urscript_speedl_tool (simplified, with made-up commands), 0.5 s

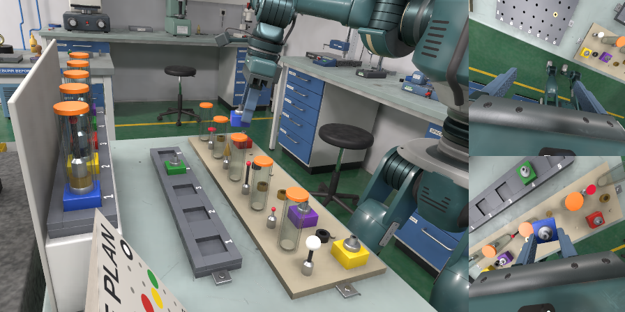R 42 211 676, -17 99 -1, -8 0 100, 39. L 337 54 262, 0 100 0, -51 0 86, 110. Base. Camera 1213, 4 42 91, 100 -8 0

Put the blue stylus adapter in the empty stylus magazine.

right: speedl(in_tool([0.045, -0.215, 0.038, 0.03, 0.00, -0.24]), a=5)
right: rq_move(177)
left: speedl(in_tool([0.000, 0.000, 0.000, 0.00, 0.00, 0.00]), a=5)
left: rq_move(0)
set_base([0.000, 0.000, 0.000])
